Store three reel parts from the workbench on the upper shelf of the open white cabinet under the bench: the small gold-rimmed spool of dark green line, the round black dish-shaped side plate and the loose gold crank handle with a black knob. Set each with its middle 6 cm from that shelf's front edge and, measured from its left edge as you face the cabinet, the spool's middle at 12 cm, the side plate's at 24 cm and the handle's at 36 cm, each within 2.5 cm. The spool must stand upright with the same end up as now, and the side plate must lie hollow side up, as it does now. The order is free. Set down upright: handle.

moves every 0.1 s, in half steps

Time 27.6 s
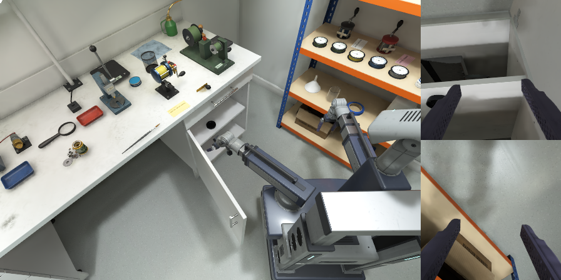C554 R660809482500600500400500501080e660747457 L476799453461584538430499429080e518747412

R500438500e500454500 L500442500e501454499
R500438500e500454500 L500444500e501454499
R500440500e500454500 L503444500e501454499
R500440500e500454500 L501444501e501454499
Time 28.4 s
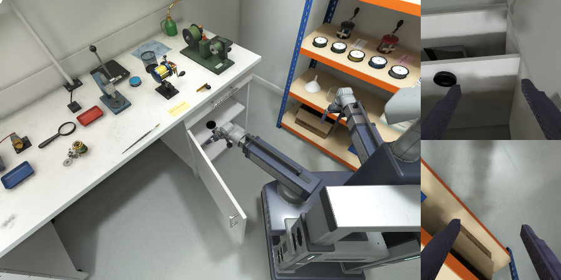C554 R660789482500600500400500501080e660727457 L476779453461584538430499429080e518727412

R501440499e500454500 L500444500e500454500
R501438501e500454500 L500442500e501454499
R501438501e500454500 L500442500e501454499
R500440500e500454500 L500446500e500454500
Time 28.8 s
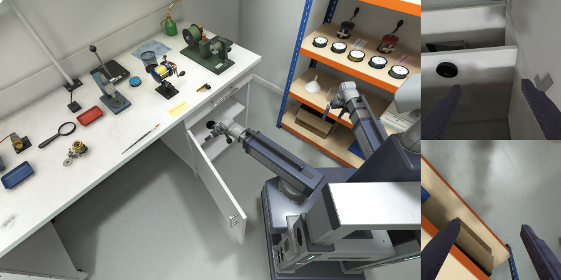C554 R660779482500600500400500501080e660717457 L476769453461584538430499429080e518717412

R500440500e499454499 L500446500e500454500
R500440500e500454500 L501444501e500454500
R500440500e500454500 L501444501e501454499
R500438500e500454500 L501442499e503454497
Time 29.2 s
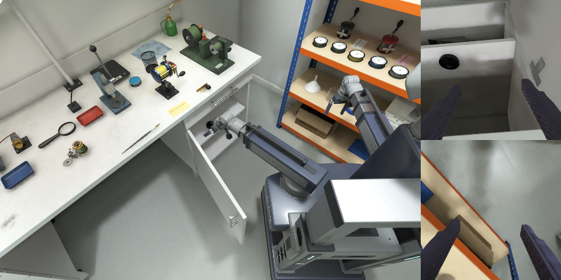C554 R660769482500600500400500501080e660707457 L476759454461584538430499429080e518707412

R500440500e500454500 L501444499e501454499
R500440500e500454500 L500446500e500454500
R501440499e500454500 L500446500e500454500
R501440499e500454500 L500444500e501454499
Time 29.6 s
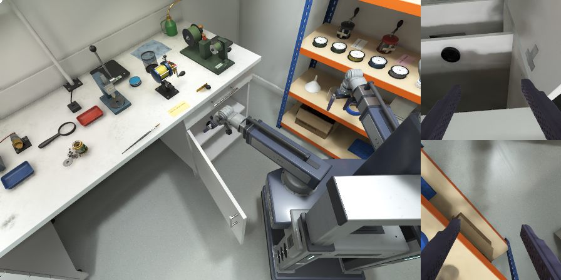C554 R660759482500600500400500501080e660697456 L476749454461584538430499429080e518697412

R501440501e500454500 L500444500e501454499
R501438501e500454500 L500444500e501454499
R500440500e500454500 L500444500e501454499
R500438500e499454499 L501444501e501454499
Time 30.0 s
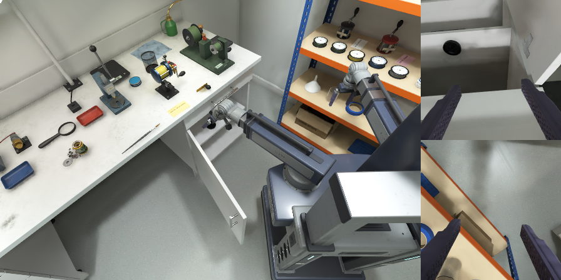C554 R660749482500600500400500501080e660687457 L476739453461584538430499429080e518687412

R500440500e500454500 L501446501e500454500
R500442500e500454500 L501448499e500454500
R501446499e501454499 L501450499e499454501
R501454499e500456500 L500458500e496456504
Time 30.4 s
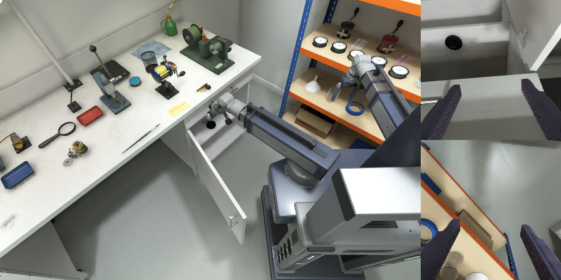C554 R660739482500600500400500501080e660677456 L476730453461584537430499429080e518677413

R500464500e500466500 L500466500e496466504
R500476500e500476500 L500476500e499476501
R500484500e500486500 L500484500e500486500
hold
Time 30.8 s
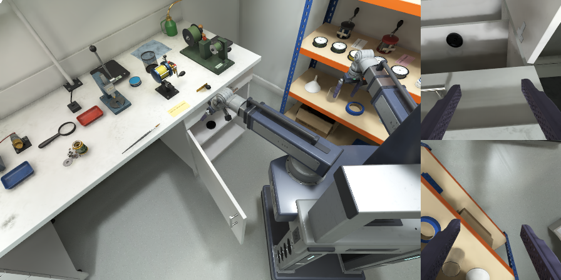C554 R660734481500600500400500501080e660671456 L476724453462585537430499429080e518671413

hold
hold
L503498500
hold
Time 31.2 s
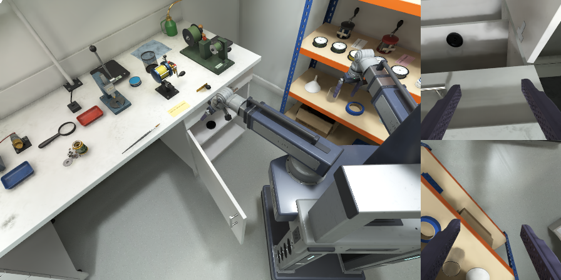C554 R660733481500600500400500501080e660671456 L476724453462585537430499429080e518671413

hold
R501492501e500494500 L500492500e499494501
R501478501e500480500 L500478500e499480501
R500462500e500464500 L500462500e500464500
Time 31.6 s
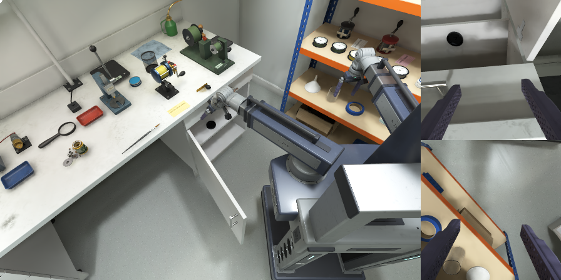C554 R660731482500600500400500501080e660669457 L476721454462585537430499429080e518669413

R501450499e500456500 L500450500e503456497
R501444499e500454500 L500444500e503454497
R500446500e500454500 L500446500e503454497
R500456500e500456500 L500458500e499456501
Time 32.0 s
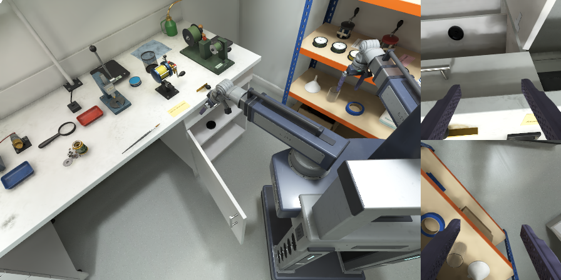C554 R660721481500600500400500501080e660659456 L476711454462585537430499429080e518659413

R500472500e500474500 L500474500e497474503
hold
L503500500
hold
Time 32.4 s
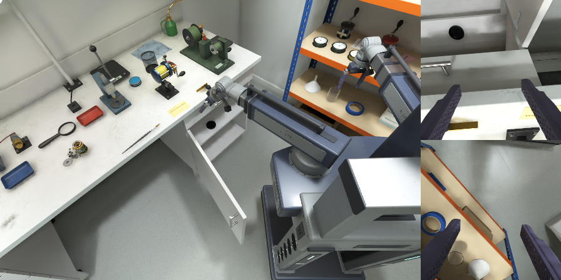C554 R660719481500600500400500501080e660656456 L476709454462585537430499429080e518656413

hold
L489494495503498503500
L473490491506496506500
L450482480509494511500
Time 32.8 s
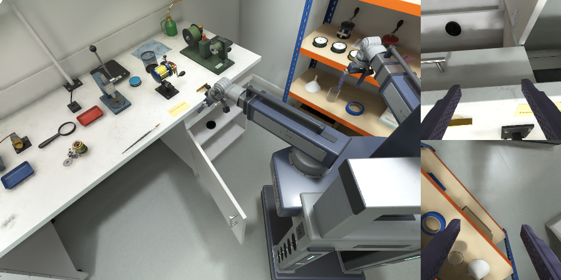C554 R660719481500600500400500501080e660656456 L472708452459583538431500427080e517656412

L432474470512492514500
L417466459516490518500
L409462451516488521500
L406462442514486520500
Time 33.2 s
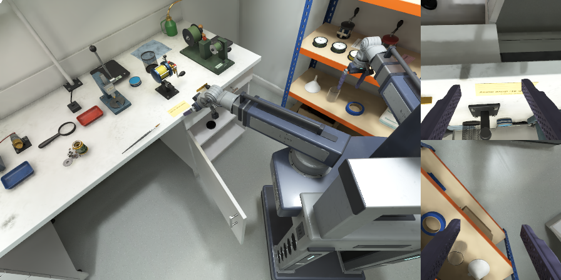C554 R660719481500600500400500501080e660656456 L454702444447573543437499423080e510656404

L407466438513484518500
R501500501 L410472432510484515500
L411478431506484511500
L411484431504484507500
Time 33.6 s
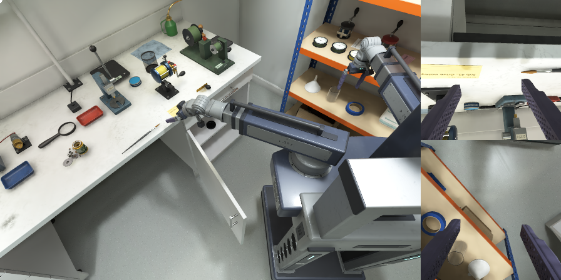C554 R660719482500600500400500501080e660656457 L435697430436565541446500416080e499656395

L408488434503484506500
L407492435500486503500
L407494441500486503500
L404496441500484500500
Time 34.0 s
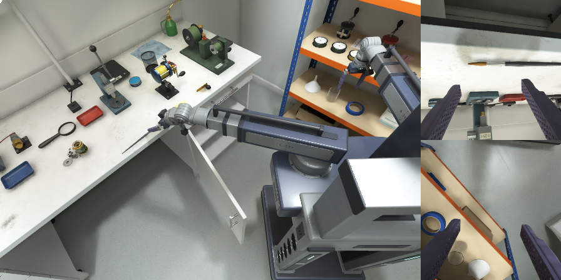C554 R660719482500600500400500501080e660656457 L415696417431563535455500411080e484656388

L403496442500484500500
L403498445500486500500
L403496448500486500500
L400496448500484500500
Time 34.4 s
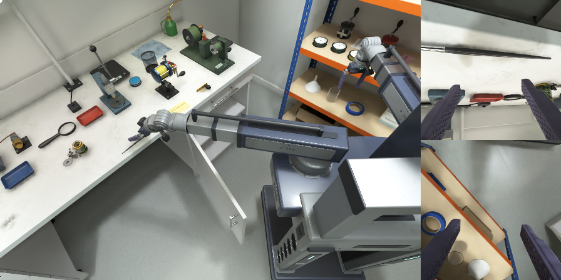C554 R660719482500600500400500501080e660656457 L394696406428563528464500407080e466656384

L402496449500484500500
L400496451500486500500
L399496455499486501500
L397496459500486500500
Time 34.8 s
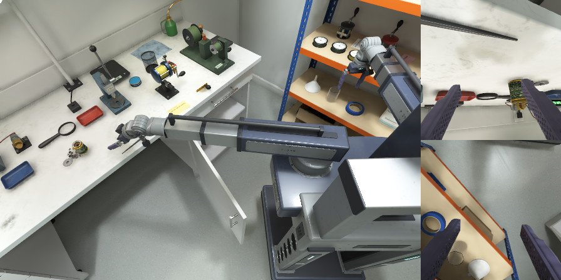C554 R660719482500600500400500501080e660656457 L372696397425563520474500403080e446656380

L398498465500486500500
L405496472500486500500
L416496483500488500500
L440496493500492500500
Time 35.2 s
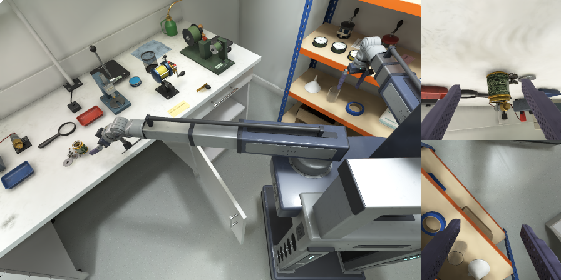C554 R660719482500600500400500501080e660656457 L353696392424563514483501401080e427656380

L462496496
L483494500499498501500
hold
hold
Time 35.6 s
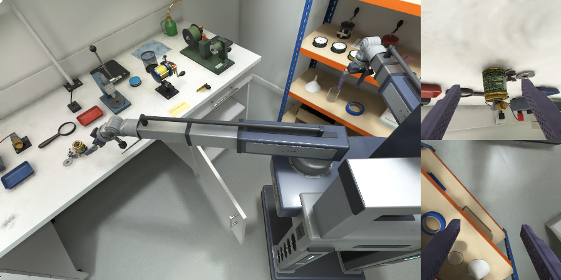C554 R660719482500600500400500501080e660656457 L349696392423563512484500401080e422656381

hold
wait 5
L493500502500498497494
L480504500
L460508501498500493500
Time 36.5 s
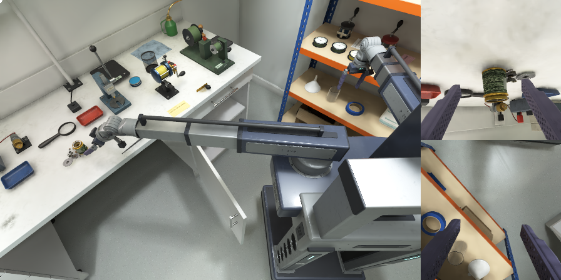C554 R660719482500600500400500501080e660656457 L347697393424564512485500401080e419656381

L448514500498500490500
L445518502498498487496
L451518502498498487500
L463514503498500487500
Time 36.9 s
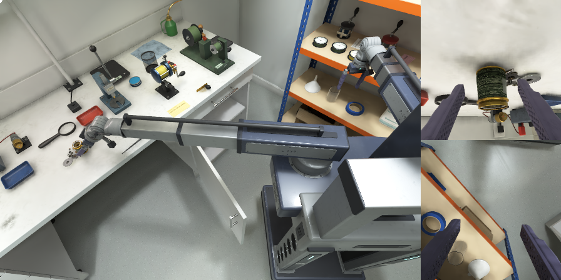C554 R660719482500600500400500501080e660656457 L336700393429570510486500401070e405656383

L476510502498500490500
L484504502500500494500
L489502503499500496500
L493500502
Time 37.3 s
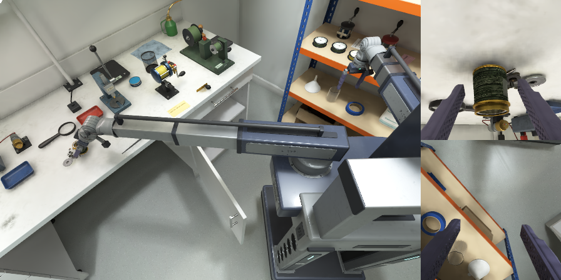C554 R660719482500600500400500501080e660656457 L331703393433574510486500401070e398656384

L496500501500500497500
L500498500
L503496500500500500494
hold
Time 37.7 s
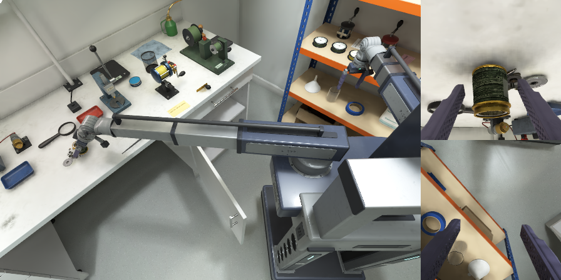C554 R660719482500600500400500501080e660656457 L331703394434575510486500401070e397656384

hold
hold
L501496501500500500494
hold
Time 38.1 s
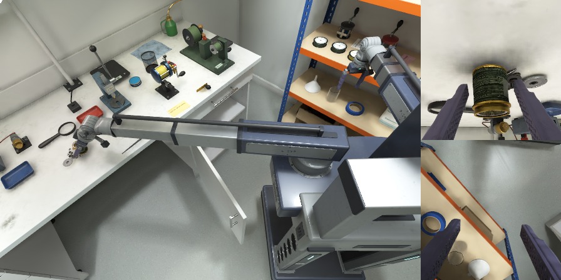C554 R660719482500600500400500501080e660656457 L331703394434574510486500401059e397656384

L501496501500500500494
hold
L503496500500500500494
hold
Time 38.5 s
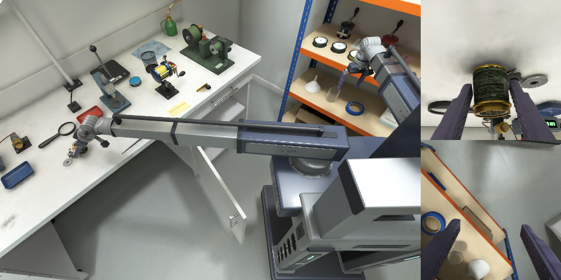C554 R660719482500600500400500501080e660656457 L331703394434574510486500401047e397656384

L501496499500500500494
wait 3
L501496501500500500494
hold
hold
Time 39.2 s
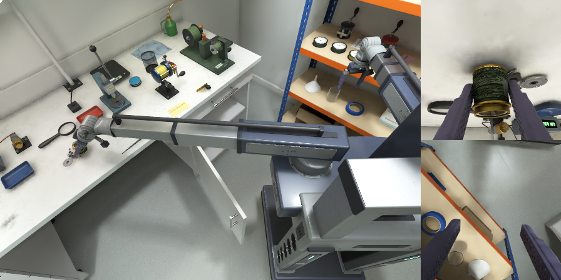C554 R660719482500600500400500501080e660656457 L331703394434575510486500401044e397656384

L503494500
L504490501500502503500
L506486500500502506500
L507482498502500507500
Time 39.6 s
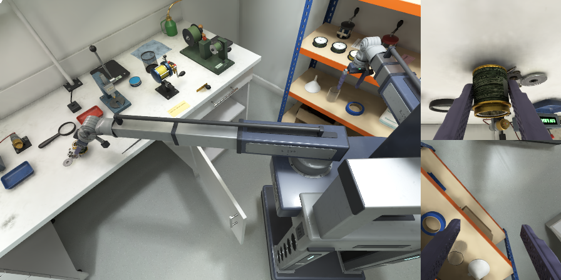C554 R660719482500600500400500501080e660656457 L331702394432573510485500401044e398656384

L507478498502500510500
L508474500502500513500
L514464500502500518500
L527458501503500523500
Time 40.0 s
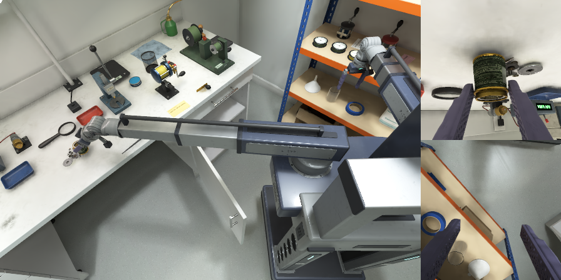C554 R660719482500600500400500501080e660656457 L333697393424564512485500401045e404656383

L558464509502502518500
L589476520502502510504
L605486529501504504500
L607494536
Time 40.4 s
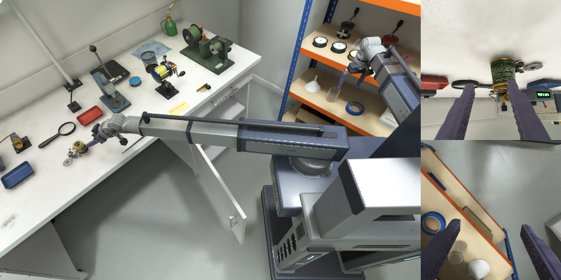C554 R660719482500600500400500501080e660656457 L351693397420559514483500401039e423656384

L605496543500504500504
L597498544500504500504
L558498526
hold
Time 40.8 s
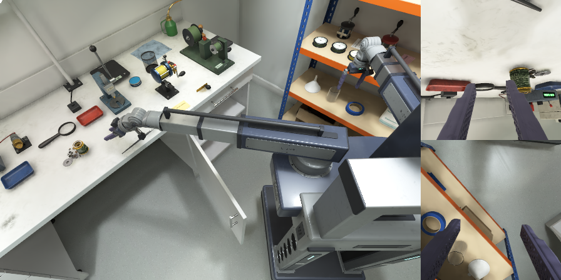C554 R660719482500600500400500501080e660656457 L367693404420559515481500402037e441656388

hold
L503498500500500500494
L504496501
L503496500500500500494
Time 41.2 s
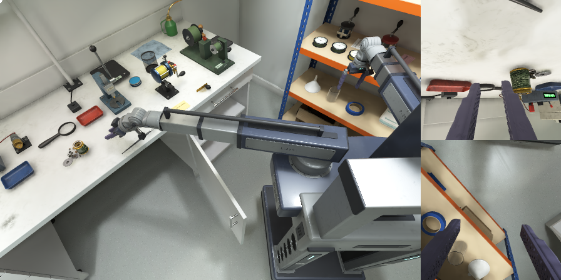C554 R660719482500600500400500501080e660656457 L367693404420559516481500402023e441656388

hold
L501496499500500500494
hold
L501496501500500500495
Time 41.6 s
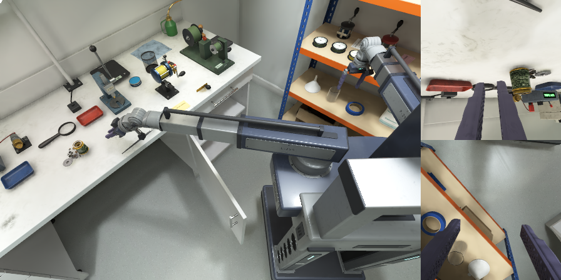C554 R660719482500600500400500501080e660656457 L367693404420559516481500402011e441656388

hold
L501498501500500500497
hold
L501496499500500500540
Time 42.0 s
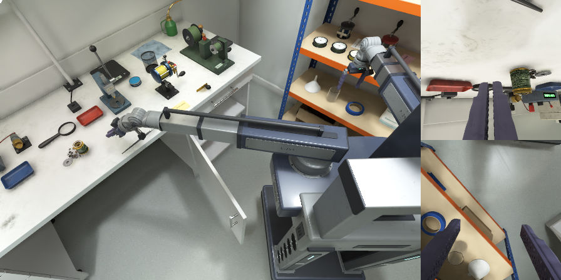C554 R660719482500600500400500501080e660656457 L367693404421559516481501402005e441656388

L497498497500500500540
L491498492499500499540
L480502483499498499540
L468504475500496497540
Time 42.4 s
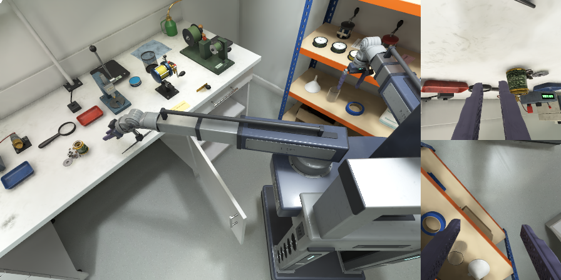C554 R660719482500600500400500501080e660656457 L364694401421560515482500402025e439656387

L457506467499496496540
L450506460499496496540
L453506460499496496540
L461504465500498497533
